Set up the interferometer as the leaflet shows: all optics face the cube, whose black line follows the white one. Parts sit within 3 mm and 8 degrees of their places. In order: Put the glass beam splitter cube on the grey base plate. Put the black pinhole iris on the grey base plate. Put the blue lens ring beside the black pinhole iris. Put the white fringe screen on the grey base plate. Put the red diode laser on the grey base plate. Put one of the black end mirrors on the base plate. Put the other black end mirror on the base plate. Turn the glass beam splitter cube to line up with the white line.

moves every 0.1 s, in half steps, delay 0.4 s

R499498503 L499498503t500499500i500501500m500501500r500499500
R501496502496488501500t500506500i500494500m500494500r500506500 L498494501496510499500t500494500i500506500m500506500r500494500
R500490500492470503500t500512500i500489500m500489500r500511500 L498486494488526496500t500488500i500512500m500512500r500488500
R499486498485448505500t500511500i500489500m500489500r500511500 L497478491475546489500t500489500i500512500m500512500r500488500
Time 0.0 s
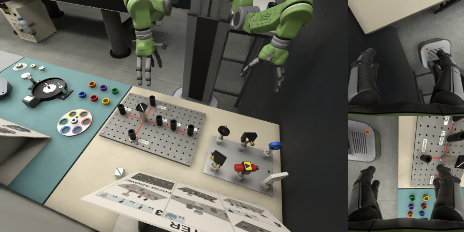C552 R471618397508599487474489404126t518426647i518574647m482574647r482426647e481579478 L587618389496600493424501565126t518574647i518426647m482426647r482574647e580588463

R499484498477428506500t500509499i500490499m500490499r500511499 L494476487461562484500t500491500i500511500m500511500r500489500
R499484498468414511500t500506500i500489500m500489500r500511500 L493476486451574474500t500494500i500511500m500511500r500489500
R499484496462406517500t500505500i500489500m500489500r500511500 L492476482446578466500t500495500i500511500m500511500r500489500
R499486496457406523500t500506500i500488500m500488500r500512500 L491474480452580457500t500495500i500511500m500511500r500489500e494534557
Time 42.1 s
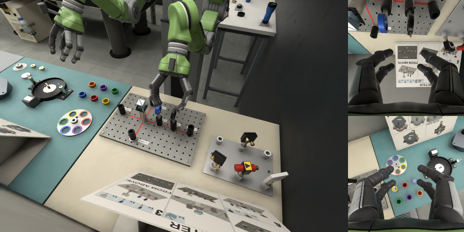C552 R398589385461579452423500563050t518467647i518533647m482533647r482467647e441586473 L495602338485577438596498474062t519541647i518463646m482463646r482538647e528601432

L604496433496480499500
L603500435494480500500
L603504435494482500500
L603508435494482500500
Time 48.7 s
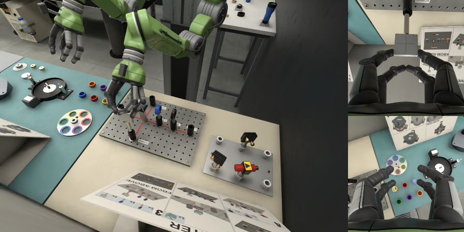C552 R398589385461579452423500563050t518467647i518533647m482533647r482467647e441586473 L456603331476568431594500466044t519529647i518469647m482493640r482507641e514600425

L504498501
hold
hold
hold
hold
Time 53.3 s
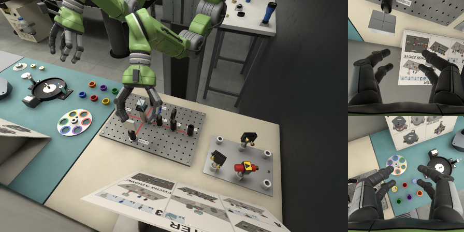C552 R398589385461579452423500563050t518467647i518533647m482533647r482467647e441586473 L473603325499573432600501499066t519541646i518459647m482461646r482539646e513597420

L610504462503434501500
L610508462505434502500
L609510461506434504500
L609512461506436511500
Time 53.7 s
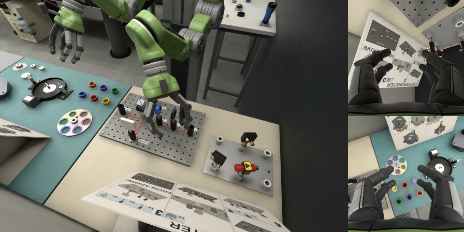C552 R398589384461579452423500563050t518467647i518533647m482533647r482467647e441586473 L497602316529577443589501546065t519541646i518460647m482461646r482540647e513591410

L610516462507438514500
L609520465506438519500e549428422
L605524466503440520500
L588530474501450516500
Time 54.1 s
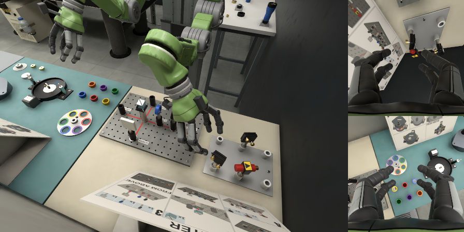C552 R398589385461579452423500563050t518467647i518533647m482533647r482467647e441586474 L521604307550580467555500583065t519541646i518460647m482461646r482540647e516582396

L568536481499462511500
L537538490496480508500
L510534499497494503500
L497522503
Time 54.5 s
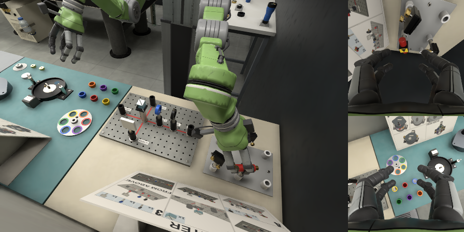C552 R398589384461579452423500563050t518467647i518533647m482533647r482467647e441586474 L545609300549587495511500599065t519541646i518460647m482461646r482540647e526567379

hold
hold
hold
hold
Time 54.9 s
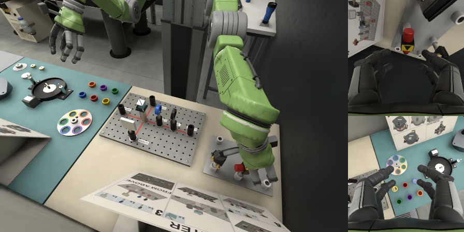C552 R398589384461579452423500563050t518467647i518533647m482533647r482467647e441586474 L555618297544590505492499600065t519541646i518460647m482461646r482540647e532560372

hold
hold
L498496507
hold
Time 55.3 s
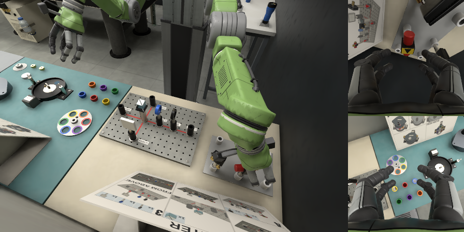C552 R398589384461579452423500563050t518467647i518533647m482533647r482467647e441586474 L554619297544590504492500600065t519541646i518460647m482461646r482540647e532560372

hold
hold
L503510508498508501500t500497501i500503500m500503501r500497500
L503520509498514501500t500492501i500508500m500508501r500492500
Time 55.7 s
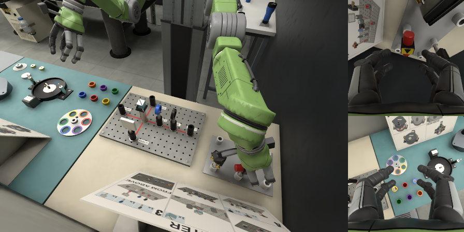C552 R398589384461579452423500563050t518467647i518533647m482533647r482467647e441586474 L554619297544590504492500600065t519541646i518460647m482461646r482540647e532561372

L503516508500510500500t500488501i500512500m500512501r500488500
Lt500488500i500512500m500512500r500488500
L499498504t500487500i500512500m500513500r500487500
Lt500486500i500513500m500513500r500487500
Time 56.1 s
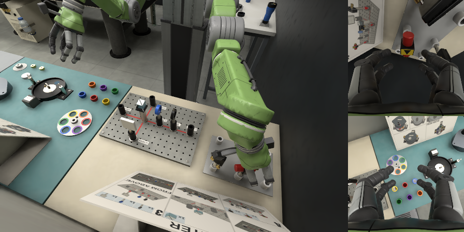C552 R398589384461579452423500563050t518467647i518533647m482533647r482467647e441586474 L555620298544590501496500600062t519539647i518461647m482462647r482539647e532564373

Lt500488500i500513500m500512500r500488500
Lt500496499i500502499m500506499r500494499
Lt500495498i500507498m500504499r500496499
Lt500489495i500516494m500511495r500489495
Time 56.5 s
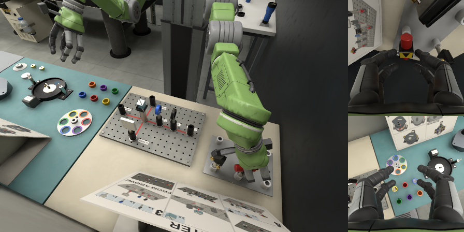C552 R398589384461579452423500563050t518467647i518533647m482533647r482467647e441586474 L555622298544590500499500600033t519523647i518475647m482476647r482524647e532567375

Lt500483493i500525490m500518491r500482491
Lt500481492i500527489m500519491r500481491
Li500527489m500512494r500488494
hold
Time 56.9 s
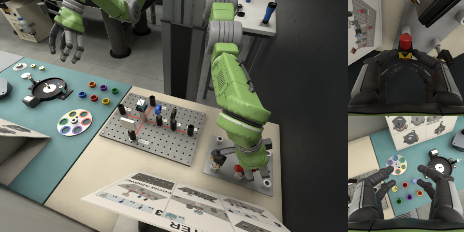C552 R398589384461579452423500563050t518467647i518533647m482533647r482467647e441586474 L555622298544590500499500600026t519519647i518477647m482485646r482515646e532567375

hold
L499492504
L499474504
L499454504
L496446508500508500500
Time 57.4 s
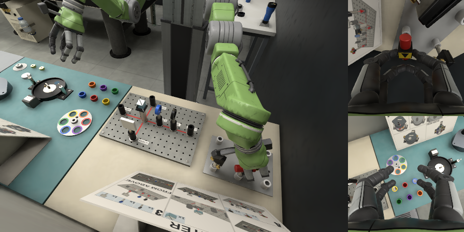C552 R398589384461579452423500563050t518467647i518533647m482533647r482467647e441586474 L555622298544590500499500600024t519518647i518478647m482495642r482506642e532567375

L491450511500520500500
L482462517500538500500
L476472523500554500500
L471480527502564499500
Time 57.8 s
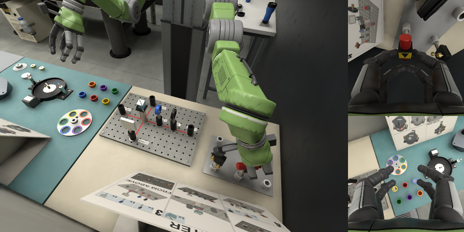C552 R398589384461579452423500563050t518467647i518533647m482533647r482467647e441586474 L555616298544590500500500600024t519518647i518478647m482495642r482506642e532566375

L471482527501568497500
L471484527499570498500
L469486527500570500500
L469488527502570499500
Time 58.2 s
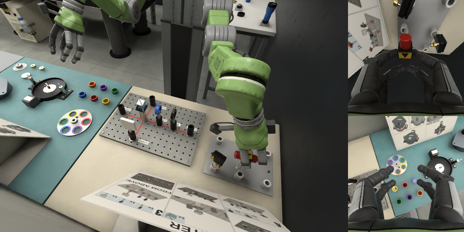C552 R398589384461579452423500563050t518467647i518533647m482533647r482467647e441586474 L551608301541590485532501595024t519518647i518478647m482495642r482506642e531573382

L469488527502570499500
L467490528501570502500
L467490528501570502500
L468490530502572499500
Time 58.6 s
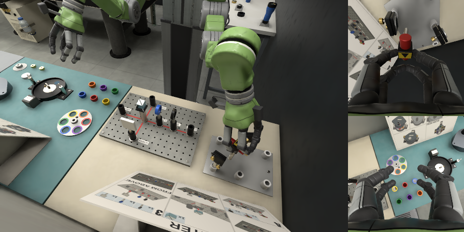C552 R398589384461579452423500563050t518467647i518533647m482533647r482467647e441586474 L544605305529590466576501565024t519518647i518478647m482495642r482506642e532584394

L468490530502572499500
L467492533500570500500
L467492533500570500500
L469492532501570502500
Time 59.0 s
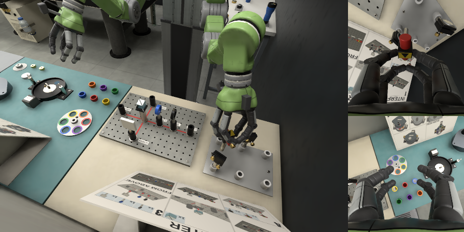C552 R398589384461579452423500563050t518467647i518533647m482533647r482467647e441586474 L536603311507590456599500517024t519518647i518478647m482495642r482506642e534589402

L469492532501570502500
L469494534500572500500
L469494534500572500500
L470494536502570499500
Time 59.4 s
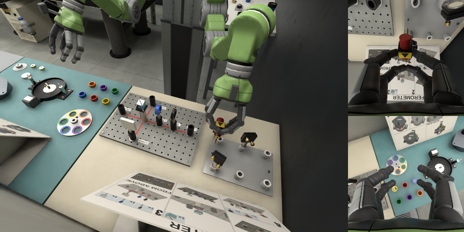C552 R398589384461579452423500563050t518467647i518533647m482533647r482467647e441586474 L528602317485590459593500464024t519518647i518478647m482495642r482506642e537590407

L470494536500570500500
L470494536500572500500
L471496538500572500500
L471498538500570500500
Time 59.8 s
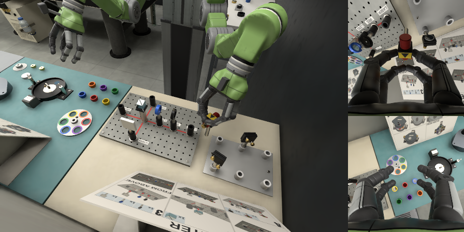C552 R398589384461579452423500563050t518467647i518533647m482533647r482467647e441586474 L521601325465590473562500421024t519518647i518478647m482495642r482506642e539587407

L472500535500570500500
L477504531500562500500
L482508527500552500500
L489516518500534500500
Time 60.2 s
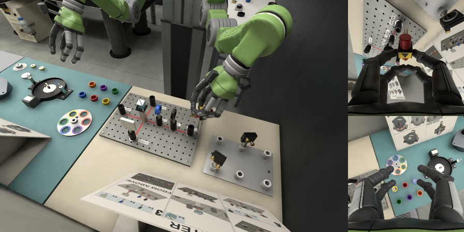C552 R398589384461579452423500563050t518467647i518533647m482533647r482467647e441586474 L514601333456590494513500401024t519518647i518478647m482495642r482506642e539578407

L493520511500516500500
L498514505499506498500
hold
hold
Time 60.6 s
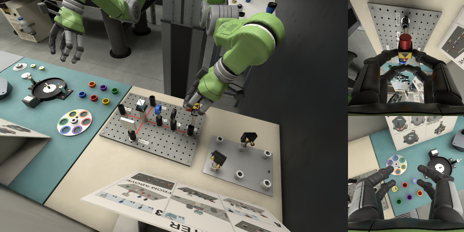C552 R398589384461579452423500563050t518467647i518533647m482533647r482467647e441586474 L509603339458590513471500404024t519518647i518478647m482495642r482506642e537568406

hold
hold
hold
L501498502
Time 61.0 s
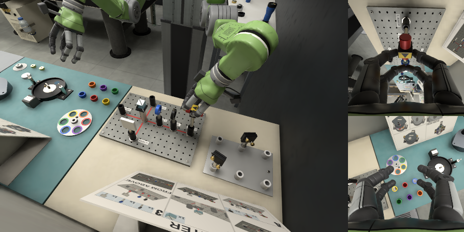C552 R398589384461579452423500563050t518467647i518533647m482533647r482467647e441586474 L509605340459590515466500406024t519518647i518478647m482495642r482506642e536568405

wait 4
L499500503
L499504503
L499508504
L499508504
L501508502500500500500
L501508502
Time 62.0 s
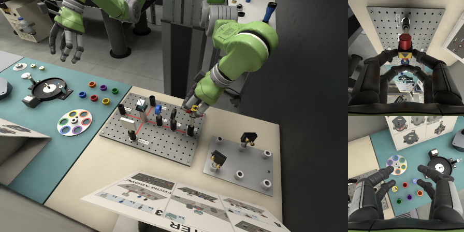C552 R398589384461579452423500563050t518467647i518533647m482533647r482467647e441586474 L509606340459590515466500406024t519518647i518478647m482495642r482506642e536568405

L501508504
L499508504
L499506503
L499506503
